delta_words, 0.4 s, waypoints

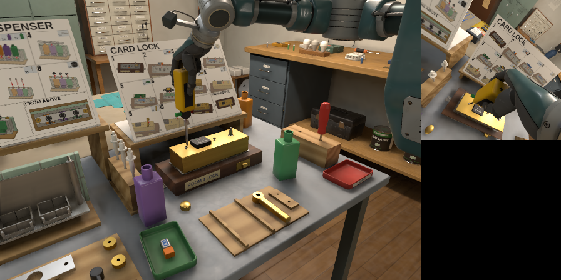R -70 210 750, -6 100 -3, -56 0 83, 36, tips 15 23 124, 24 74 125, 6 74 126, -10 43 56, -22 42 51. Camera 1288, -1 44 90, 100 1 0

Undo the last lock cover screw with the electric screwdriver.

R right 3 up 10 away 2 tipaway 0 close 15t503528491i499484497m500487497r500500500l500500500
